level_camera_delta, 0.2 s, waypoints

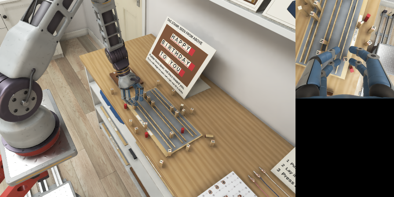R -48 759 728, 33 90 -28, -64 0 -77, 21, tips 18 -18 146, 18 18 147, -18 18 147, -18 -19 147. Base. Camera 834, 1 72 70, 100 -1 0

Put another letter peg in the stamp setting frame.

R500509497500500500499t500501500i500499500m500500500r500500500 B500500500
